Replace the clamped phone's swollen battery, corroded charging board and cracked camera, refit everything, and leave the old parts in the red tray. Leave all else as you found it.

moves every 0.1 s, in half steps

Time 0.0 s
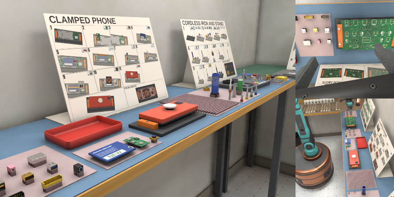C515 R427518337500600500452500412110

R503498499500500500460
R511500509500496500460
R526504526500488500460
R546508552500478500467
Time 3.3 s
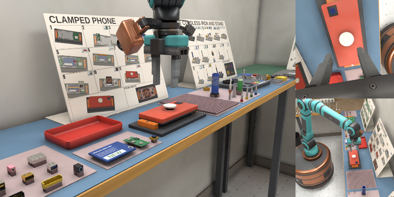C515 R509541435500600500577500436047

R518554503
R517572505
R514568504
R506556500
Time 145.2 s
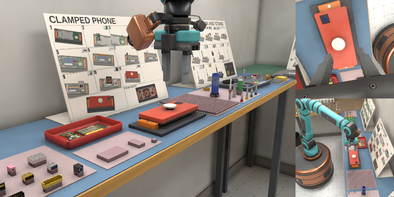C515 R516537432500600501576501436047

R514474486
hold
hold
hold
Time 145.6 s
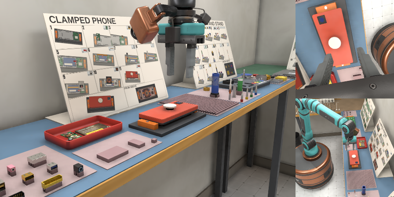C515 R518534431500600501576500436047

hold
hold
hold
hold
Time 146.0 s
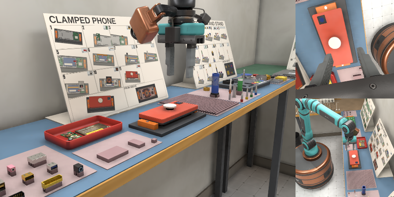C515 R518534431500600501576500436047

hold
hold
hold
hold
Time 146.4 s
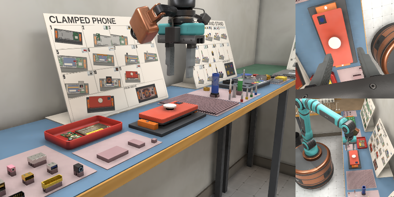C515 R518534431500600501576500436047

done
